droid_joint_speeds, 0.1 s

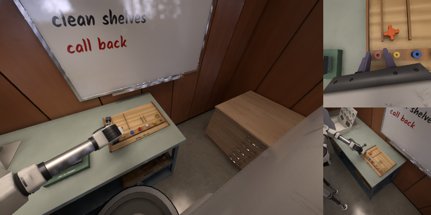R joints -70 94 105 135 133 71 -87, 696 46 62, 56 11 -82, 19 -98 0, 35. Torso joints 685. Base. Camera 243 -40 633, 65 -35 -68, -48 -88 0

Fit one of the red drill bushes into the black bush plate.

[0.04, -0.08, 0.11, -0.03, 0.14, 0.00, -0.04, 0.68, 0.000, 0.000, 0.000, 0.00]
